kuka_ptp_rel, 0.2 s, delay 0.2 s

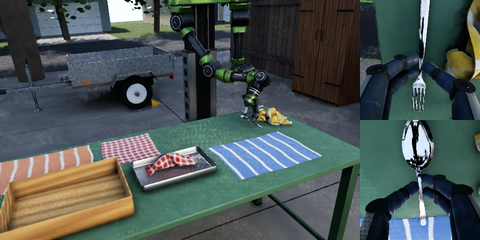R joints -25 35 59 -39 -106 -76, 623 -47 54, 0 0 -100, -7 100 0, 2, tips 0 -10 145, 12 9 146, -12 10 146. L joints -24 -6 115 -17 -72 -155, 457 85 51, 0 0 -100, 100 1 0, 3, tips 0 11 145, 12 -10 146, -12 -8 147. Torso joints 638. Base. Camera 1813 -954 673, -86 34 -39, 39 92 -5

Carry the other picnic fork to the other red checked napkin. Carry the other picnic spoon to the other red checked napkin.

R: PTP_REL {A1 -0.29, A2 -2.24, A3 5.28, A4 -0.70, A5 1.11, A6 -6.30}
R: GRIP(0.0)
L: PTP_REL {A1 1.17, A2 0.04, A3 1.74, A4 0.42, A5 -1.66, A6 -0.91}
L: GRIP(0.0)
